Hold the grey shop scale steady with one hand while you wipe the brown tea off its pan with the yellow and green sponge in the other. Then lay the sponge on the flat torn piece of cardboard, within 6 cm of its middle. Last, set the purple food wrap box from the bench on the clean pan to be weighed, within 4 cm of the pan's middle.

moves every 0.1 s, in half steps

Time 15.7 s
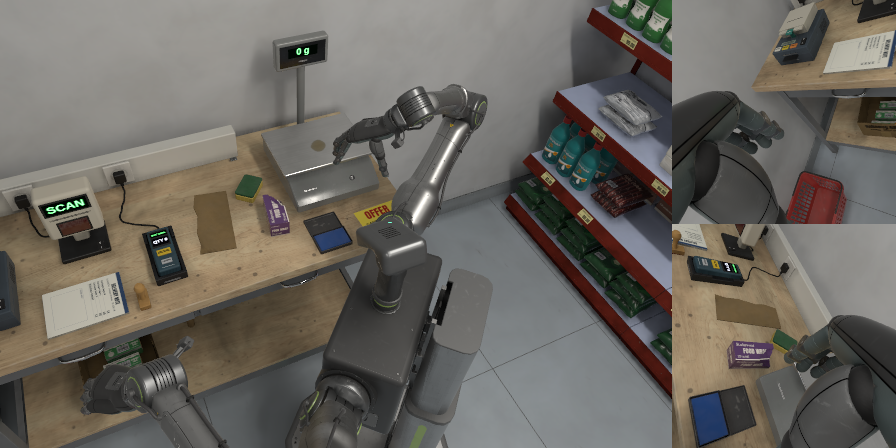C549 R527750521500600500406500534114t518487647i525624648m505625649r485625645l467623622e602736569 L413762358500600500594500466114t518513647i525376648m505376649r485375645l467377622e496707285

R502498499 L502498499
R502496499e500498500 L502496499
R502490499e498492501 L502490499e500490500
R502480499e495484504 L502480499e500482500
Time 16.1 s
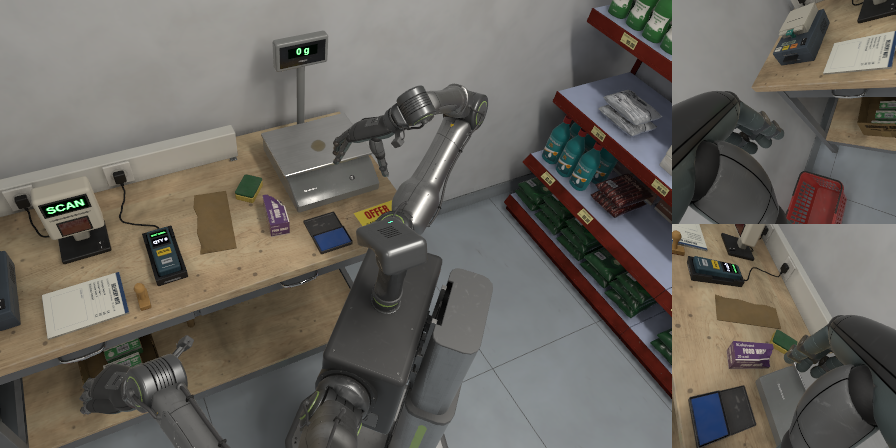C549 R527750521500600500406500534114t518487647i525624648m505625649r485625645l467623622e603736569 L413762358500600500594500466114t518513647i525376648m505376649r485375645l467377622e496707286

R502470499e497470503 L502468499e500470500
R503458497e498460501 L502458499e500458500
R503446497e509446492 L504446499e501448502
R503436497e525434480 L504438499e503440503
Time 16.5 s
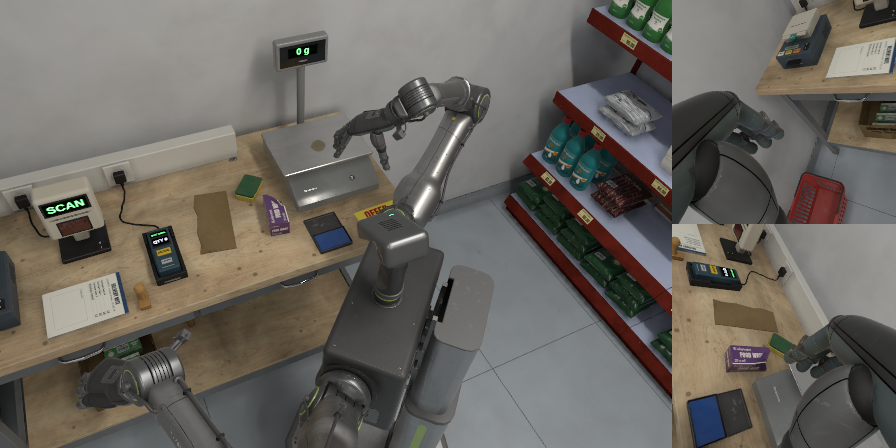C549 R527744521500600500406500534114t518487647i525624648m505625649r485625645l467623622e603730569 L413756358500600500594500466114t518513647i525376648m505376649r485375645l467377622e496701286

R502428499e542424463 L504428499e506434508
R502430499e531428472 L502430499e505436506
R502436499e514436486 L502436499e503438503
R502440499e502442499 L502442499e500442500
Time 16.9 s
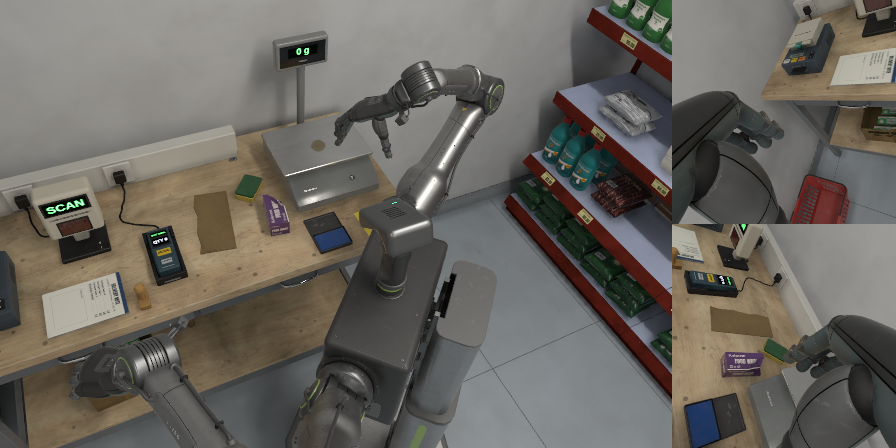C549 R527732521500600500406500534114t518487647i525624648m505625649r485625645l467623622e608718564 L413744358500600500594500466114t518513647i525376648m505376649r485375645l467377622e497691286

R502442499e498444501 L500442500e500444500
R502440499e503442497 L502440499e500442500
R503442497e497444503 L503442497e499444498
R503440497e500442500 L504440499e500442500
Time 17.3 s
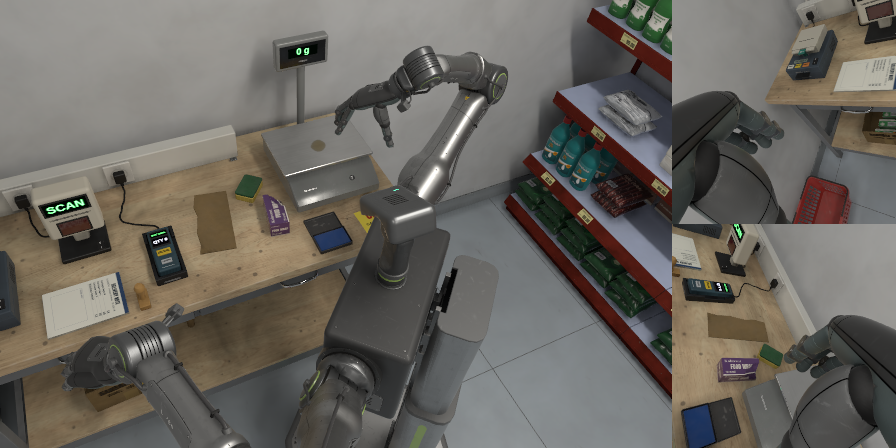C549 R527723521500600500406500534114t518487647i525624648m505625649r485625645l467623622e608709564 L413735358500600500594500466114t518513647i525376648m505376649r485375645l467377622e497682286

R503440497e502442499 L504440499e500442500
R502442499e500442500 L502440499e500442500
R503444500e494446505 L502444499e499444498
R503442500e500444500 L502442499e500444500
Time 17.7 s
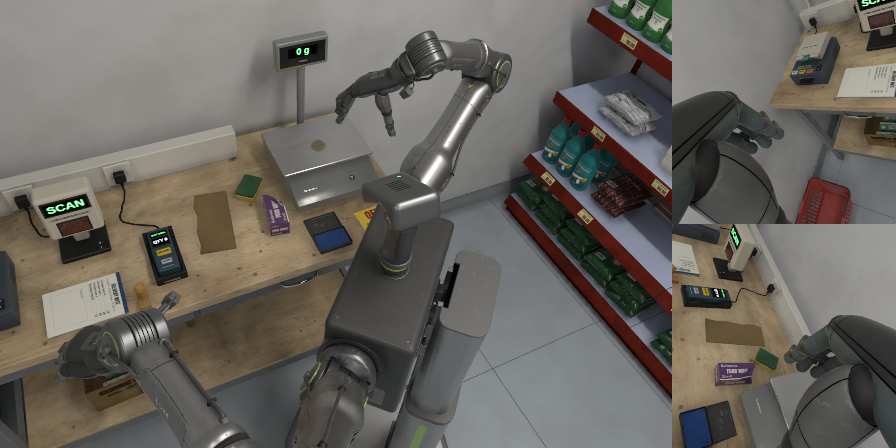C549 R527714521500600500406500534114t518487647i525624648m505625649r485625645l467623622e608700564 L413726358500600500594500466114t518513647i525376648m505376649r485375645l467377622e497672286

R502442499e500444500 L502444499e500444500
R503440497e503442497 L502440499e501442502
R503444497e494446505 L504444499e499444498
R503444497e495444504 L504442499e499444498
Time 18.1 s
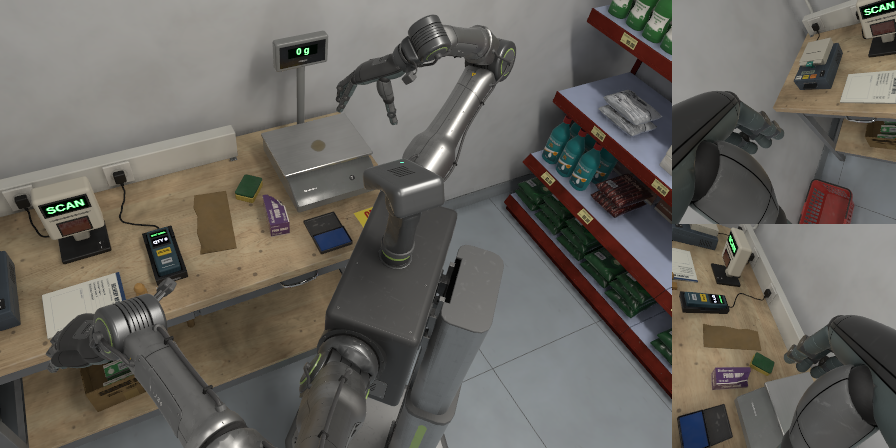C549 R527705521500600500406500534114t518487647i525624648m505625649r485625645l467623622e608691564 L413717358500600500594500466114t518513647i525376648m505376649r485375645l467377622e497663286

R502440499e502442499 L503440500e500442500
R503440500e500442500 L502440499e500442500
R504442499e497444503 L502442499e500444500
R504444499e497446503 L503444497e499444498
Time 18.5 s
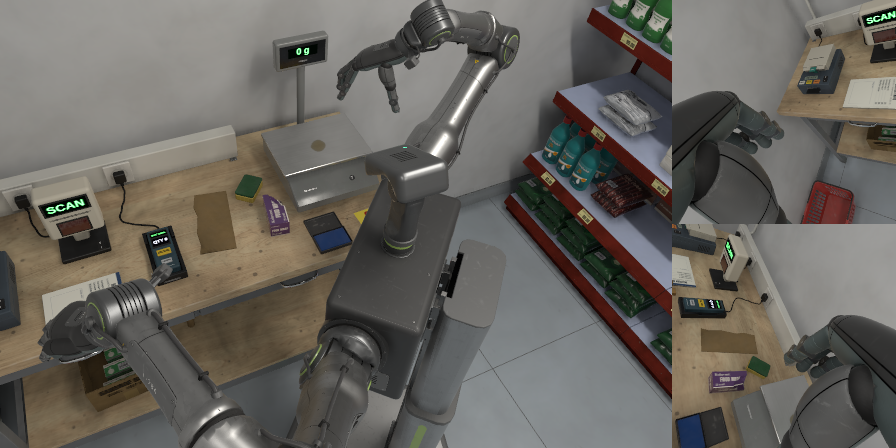C549 R527695521500600500406500534114t518487647i525624648m505625649r485625645l467623622e608682565 L413708358500600500594500466114t518513647i525376648m505376649r485375645l467377622e497654286

R502444499e497446503 L503444497e499446498
R502442499e502442499 L502442499e500444500
R503442497e502442499 L502442499e500442500
R503444497e494446505 L504444499e499444498
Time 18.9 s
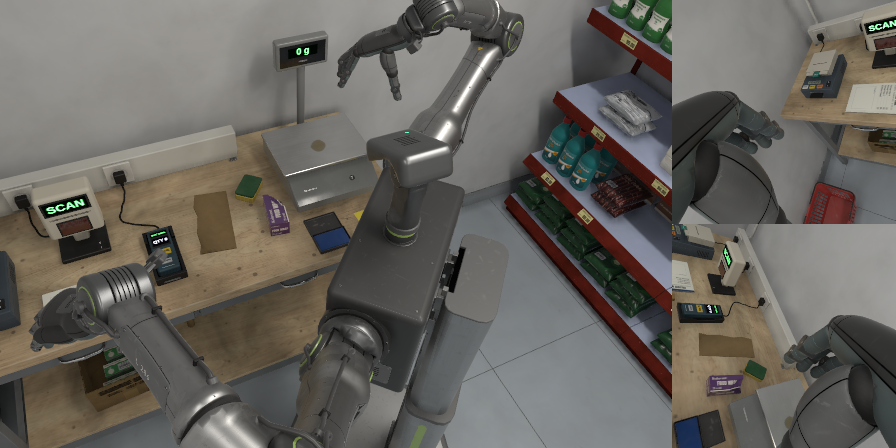C549 R527687521500600500406500534114t518487647i525624648m505625649r485625645l467623622e608673565 L413699358500600500594500466114t518513647i525376648m505376649r485375645l467377622e497645286

R503452497e470456527 L504450499e495448494
R502462499e458468537 L504460499e494458492
R502474499e466478528 L502474499e495470497
hold
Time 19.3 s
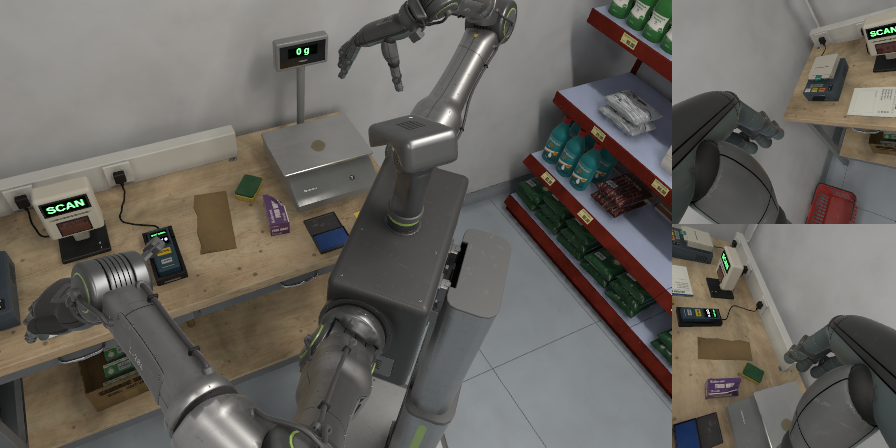C549 R527681521500600500406500534114t518487647i525624648m505625649r485625645l467623622e603667569 L413693358500600500594500466114t518513647i525376648m505376649r485375645l467377622e496638285

R503492500 L502492499
hold
hold
hold
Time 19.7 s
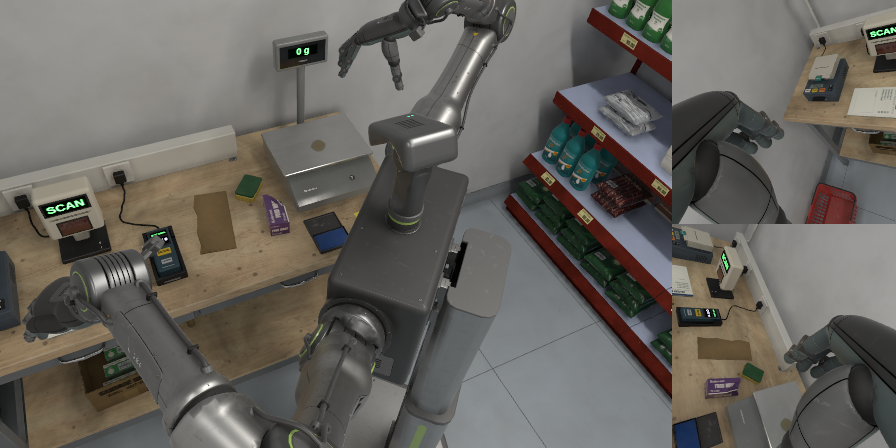C549 R527680521500600500406500534114t518487647i525624648m505625649r485625645l467623622e602666569 L413693358500600500594500466114t518513647i525376648m505376649r485375645l467377622e496638285

hold
hold
R497498497496498498500t500502501i500498501m500498500r500498500l500499501
R494496492490498498500t500505501i500495501m500494500r500495500l500496502
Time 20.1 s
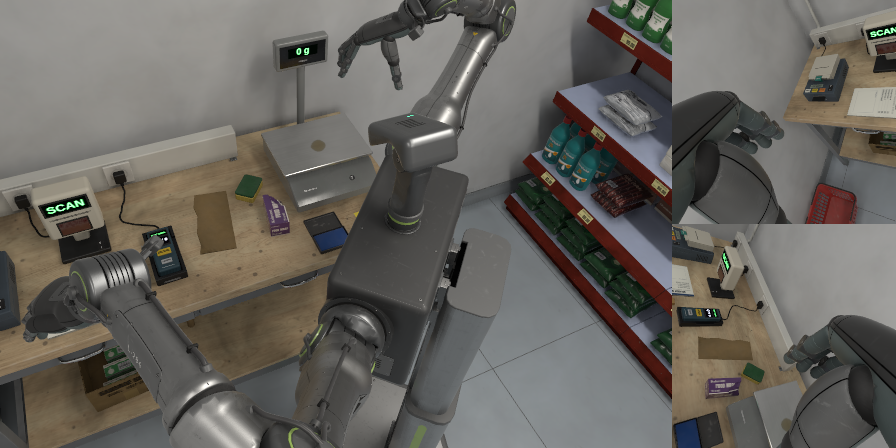C549 R527680521501600499406501534114t518489647i525622649m505623649r485624645l467622623e602666569 L413693358500600500594500466114t518513647i525376648m505376649r485375645l467377622e496637286

R483494485481494495500t500508501i500492501m500491500r500492500l500494503
R472494481472492494500t500510500i500491500m500490500r500490500l500493503
R469496481468492492500t500510500i500490500m500490500r500489500e430518544
R469496481468492492500t500504501i500499500m500499500r500494500l500496502e398530562
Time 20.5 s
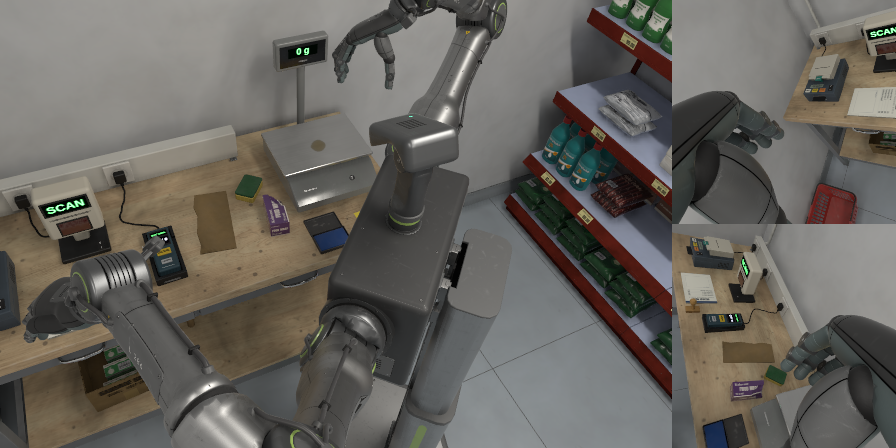C549 R524680518504599487405508530094t518500648i525611650m505612649r485613645l467615626e597667572 L413693358500600500594500466114t518513647i525376648m505376649r485375645l467377622e496637286

R471498483471494493500t500519501i500491501m500494500r500496500l501496502e396532559
R471498480470494491500t500503500i500499500m500497500e402532551
R467500475464492488500t500499499i500499499e410532542
R466500471459492484500t500499499i500501499m500498500e408536539
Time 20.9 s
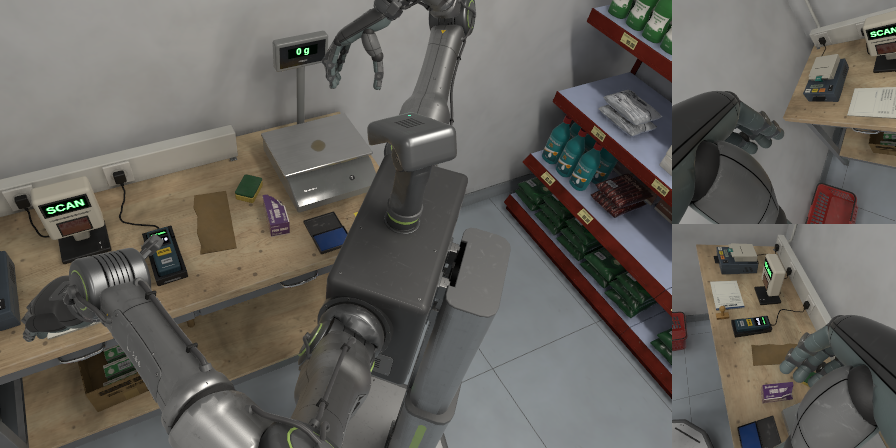C549 R518680515510595470405517525083t518507649i525608650m505608649r485609645l467611628e582672581 L413693358500600500594500466114t518513647i525376648m505376649r485375645l467377622e496638285

R465500469455492480500t501517499i500492500m500494499e407544537
R465502469455492477500t500499500i500499500m500499500e405548536
R465504469455494477500t500492500m500502500e407550532
R465506469457494476500e412556528
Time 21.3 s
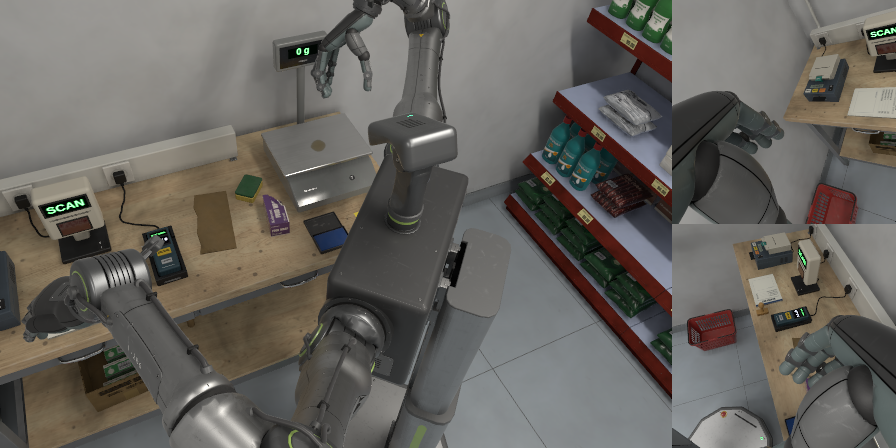C549 R513679509522583449407533514080t518509649i525606649m505606649r485609645l468611628e567679586 L413693358500600500594500466114t518513647i525376648m505376649r485375645l467377622e496638285

R469506468456496474500e416560524
R472506469457496473500i500501500e421562520
R476506468459498472500
R478506469460498470500
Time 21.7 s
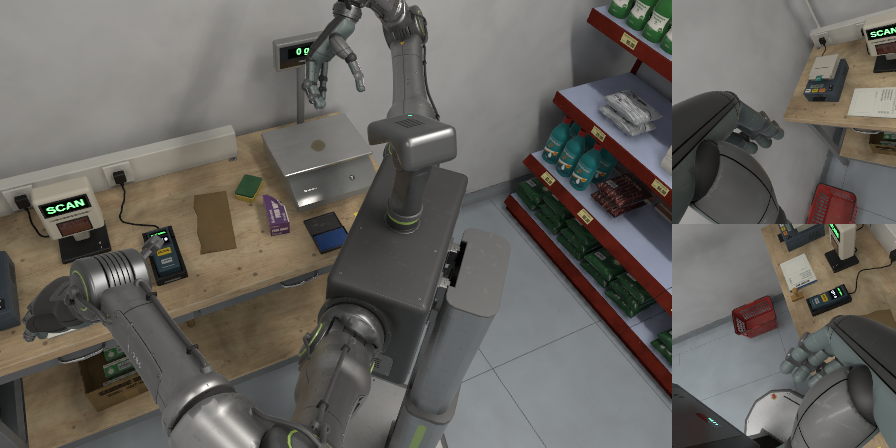C549 R508680502536562430414551501086t518504648i525608649m505607649r485609645l468611628e554688590 L413693358500600500594500466114t518513647i525376648m505376649r485375645l467377622e496638285

R479506471459498469500
R480506472461498467500
R481504474461500467500
R484504474462500466500
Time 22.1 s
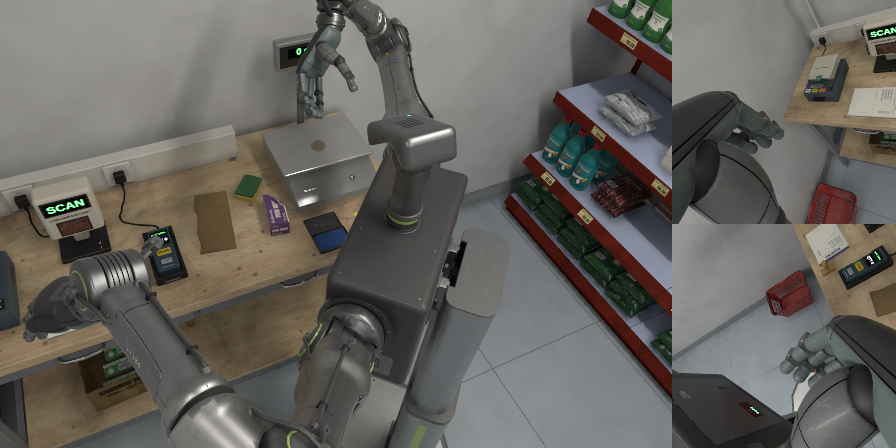C549 R505680498546538419424564487086t518504648i525608649m505607649r485609645l468611628e545699591 L413693358500600500594500466114t518513647i525376648m505376649r485375645l467377622e496638285

R485504476462500466500
R488502476464500465500
R488502479464500465500
R489500480464502462500
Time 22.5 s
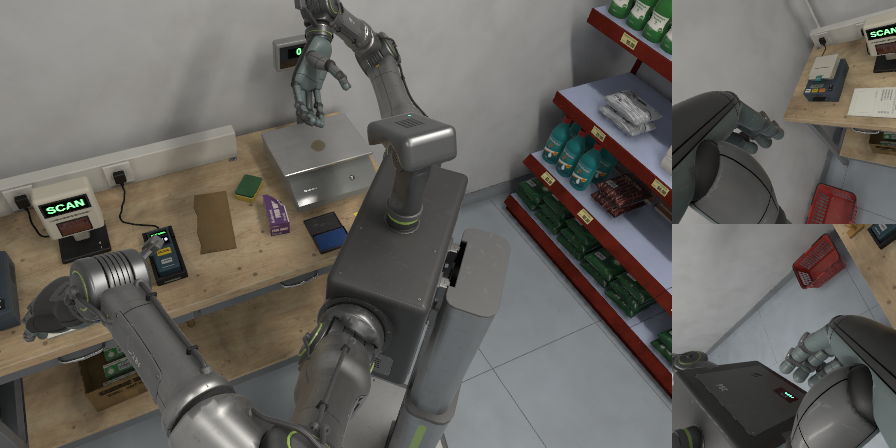C549 R502679494551511415438574473086t518504648i525608649m505607649r485609645l468611628e538710591 L413693358500600500594500466114t518513647i525376648m505376649r485375645l467377622e496638285

R491500482464502462500
R490498485464502462500
R490498485467502462500
R490496488467502462500
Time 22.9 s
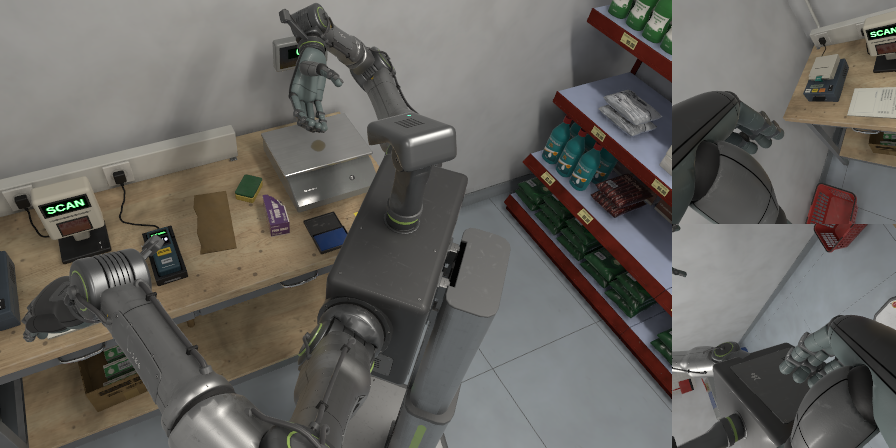C549 R500678491549484415454578458086t518504648i525608649m505607649r485609645l468611628e536722590 L413693358500600500594500466114t518513647i525376648m505376649r485375645l467377622e496638285

R490496490469502461500
R488494492467502460500
R488494494467502460500
R487494497467502460500
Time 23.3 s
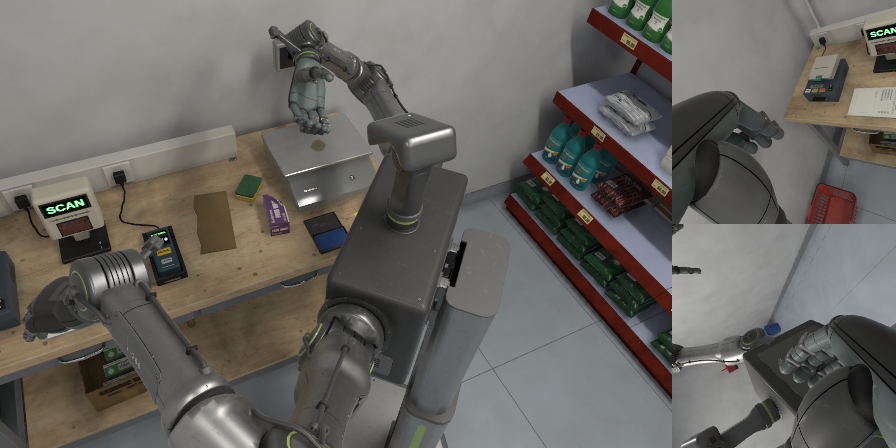C549 R498676490542458419471578445086t518504648i525608649m505607649r485609645l468611628e535732588 L413693358500600500594500466114t518513647i525376648m505376649r485375645l467377622e496638285

R486494499469502461500
R486494501470502460500
R484494503470502460500
R482494507470502460500
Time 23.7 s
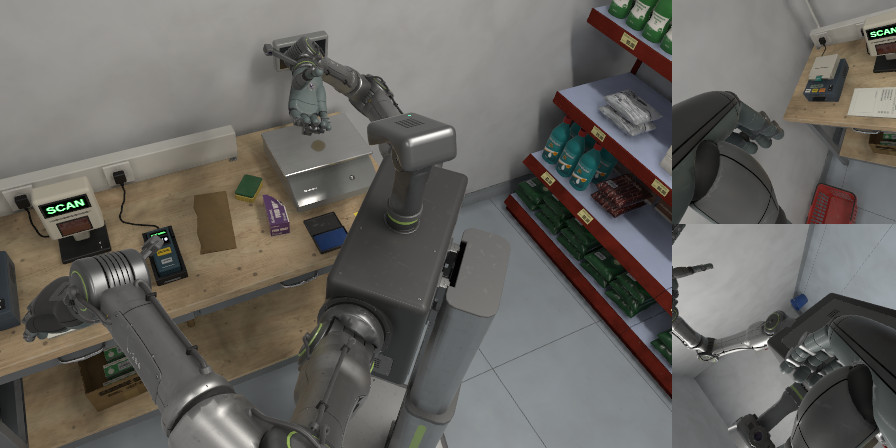C549 R494674491530437428487572432086t518504648i525608649m505607649r485609645l468611628e536742586 L413693358500600500594500466114t518513647i525376648m505376649r485375645l467377622e496638285

R481494508469502458500
R479496509469502458500
R479496512469500458500
R476498515470500460500
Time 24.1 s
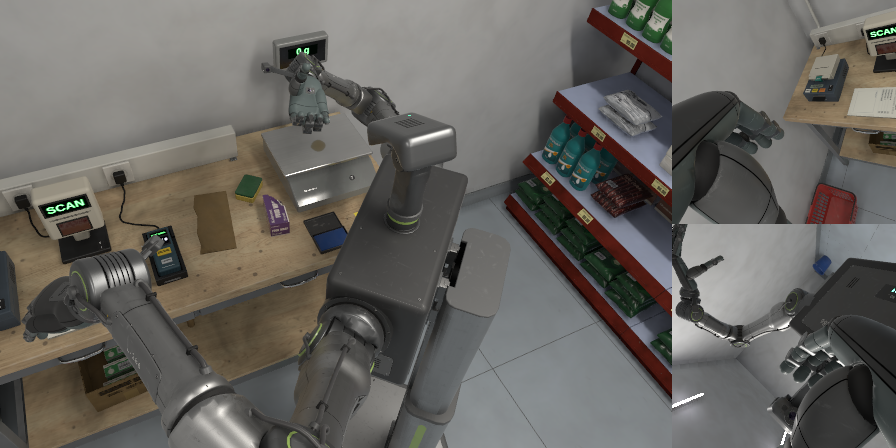C549 R490673493513421440502560420086t518504648i525608649m505607649r485609645l468611628e539750584 L413693358500600500594500466114t518513647i525376648m505376649r485375645l467377622e496638285

R474500516472502459500
R472502520472502459500
R471504521470502457500
R471504521470502457500
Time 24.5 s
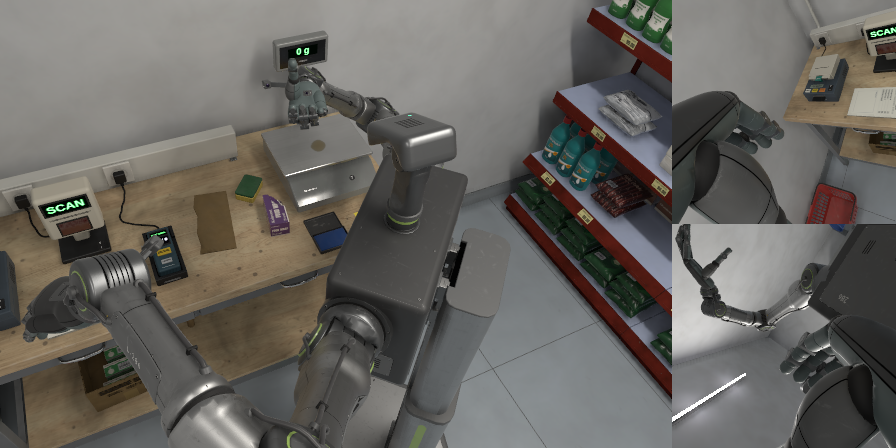C549 R484672497493412454513545412086t518504648i525608649m505607649r485609645l468611628e543757581 L413693358500600500594500466114t518513647i525376648m505376649r485375645l467377622e496638285

R469508522470502457500
R466510525472502459500
R466514528472502459500
R464516529472502459500
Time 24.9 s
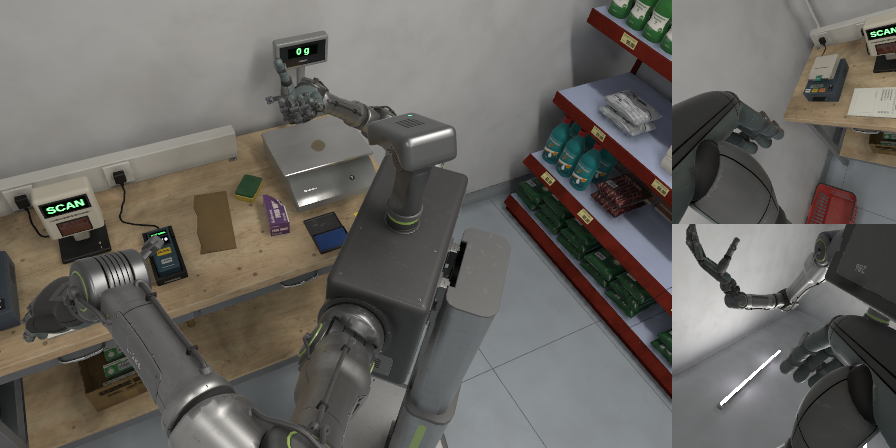C549 R477674502471410468521526406086t518504648i525608649m505607649r485609645l468611628e547763579 L413693358500600500594500466114t518513647i525376648m505376649r485375645l467377622e496638285

R463520530472502459500
R461522531470502457500
R461526531470504457500
R461530531470504457500
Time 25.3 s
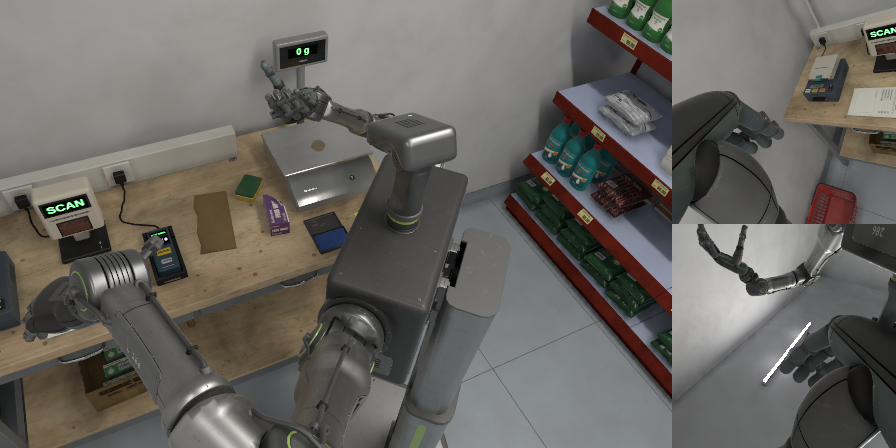C549 R469678507450415483523505403086t518504648i525608649m505607649r485609645l468611628e551768577 L413693358500600500594500466114t518513647i525376648m505376649r485375645l467377622e496638285

R461536531472504459500
R461538534472504459500
R461542534472504459500
R462546536470504457500
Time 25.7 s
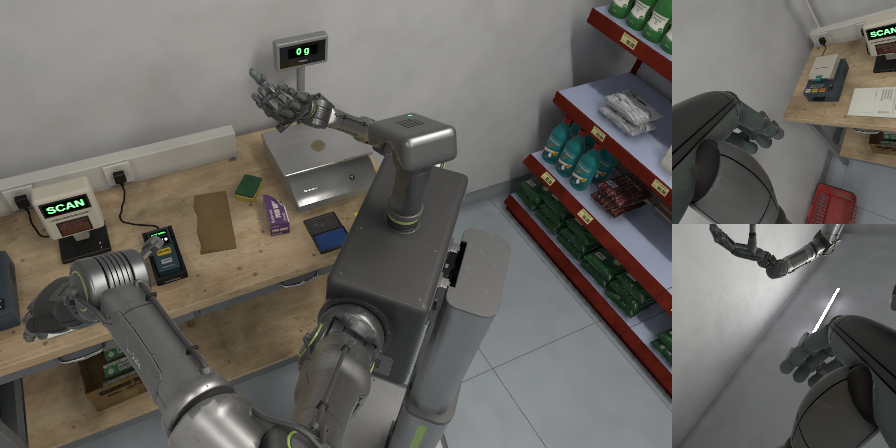C549 R462684513434425495521487403086t518504648i525608649m505607649r485609645l468611628e556772574 L413693358500600500594500466114t518513647i525376648m505376649r485375645l467377622e496638285

R462550536470504457500
R464554535472504459500
R464558535472504459500
R468556534474504462500
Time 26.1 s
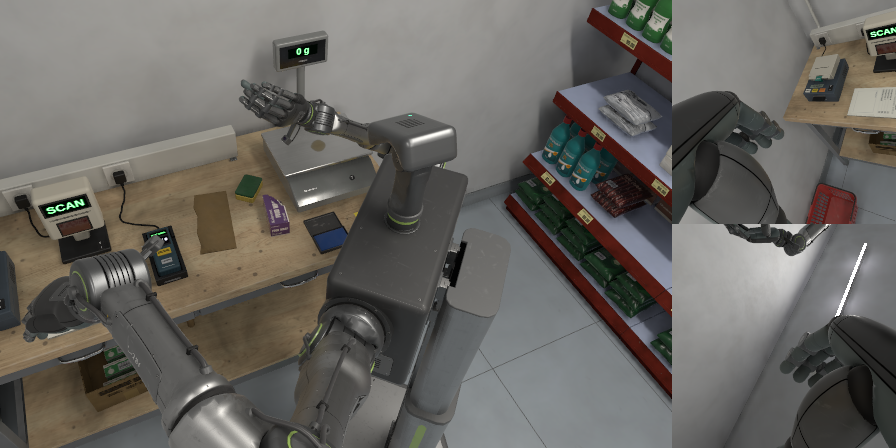C549 R454695520417445509512466407086t518504648i525608649m505607649r485609645l468611628e560776571 L413693358500600500594500466114t518513647i525376648m505376649r485375645l467377622e496638285

R474550529478504466500
R481542521483504473500
R484538518485504476500
R484542521483504473500
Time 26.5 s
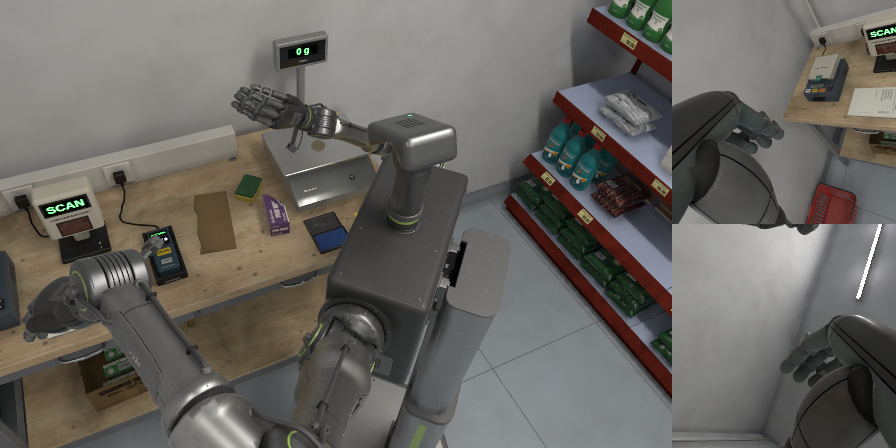C549 R450703524410460516504455411086t518504648i525608649m505607649r485609645l468611628e563778570 L413693358500600500594500466114t518513647i525376648m505376649r485375645l467377622e496638285

R480554526479506468500
R478566530474506462500
R478576530472506459500
R480582532472506459500
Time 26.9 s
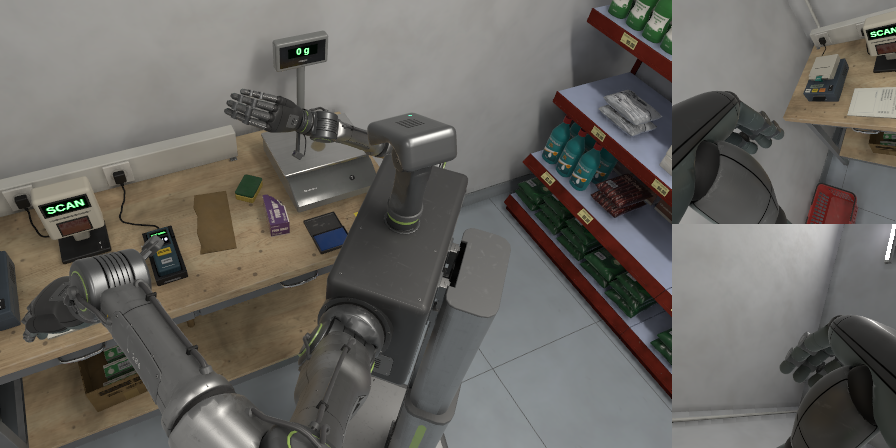C549 R446713528405479522493445417086t518504648i525608649m505607649r485609645l468611628e566780568 L413693358500600500594500466114t518513647i525376648m505376649r485375645l467377622e496638285

R481586531473508457500
R484588528473508457500
R489590527473508457500
R492592525472508456500
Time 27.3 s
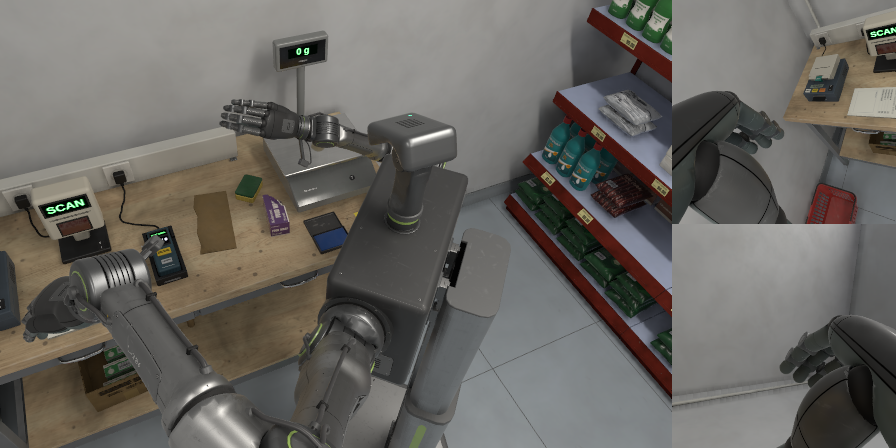C549 R443730534404508528474436428086t518504648i525608649m505607649r485609645l468611628e569782566 L413693358500600500594500466114t518513647i525376648m505376649r485375645l467377622e496638285

R495596525473508455500
R498596523473508455500
R502598522475508456500
R507598518475508456500
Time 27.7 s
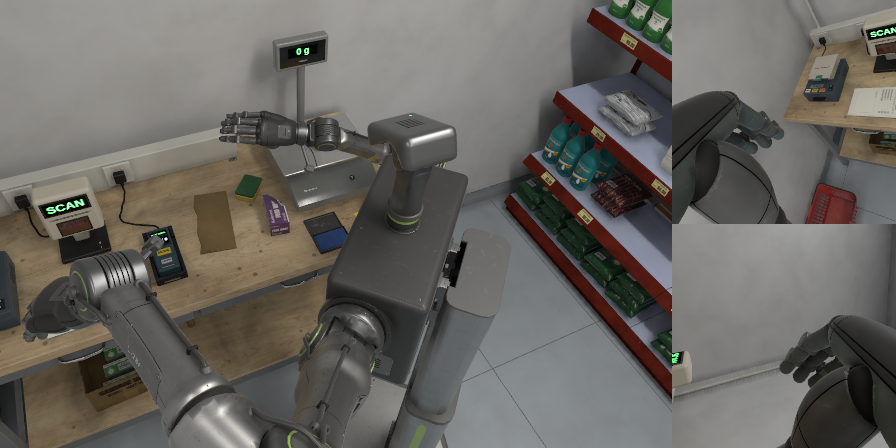C549 R442747538411535529455435439086t518504648i525608649m505607649r485609645l468611628e571784564 L413693358500600500594500466114t518513647i525376648m505376649r485375645l467377622e496638285

R511598517475508456500
R514598514475508456500
R517598515475508453500
R520598512475508453500
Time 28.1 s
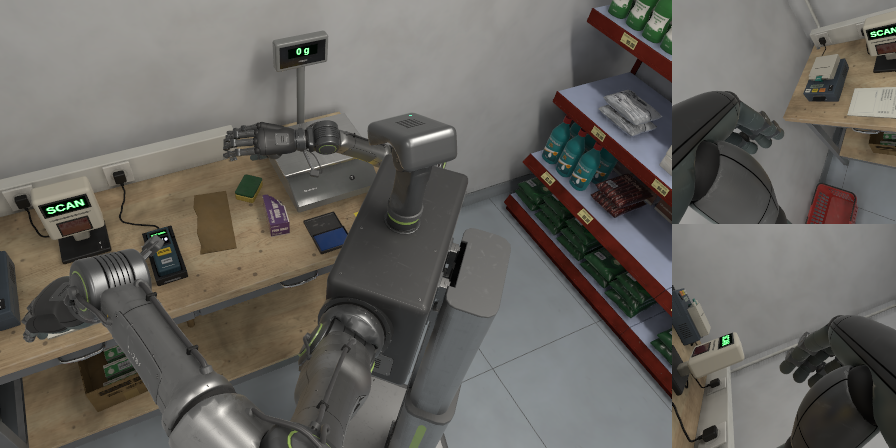C549 R444762540421556526439439448086t518504648i525608649m505607649r485609645l468611628e573786562 L413693358500600500594500466114t518513647i525376648m505376649r485375645l467377622e496638285

R525598508475508453500
R522578505481506464500
R517548502487504477500
hold
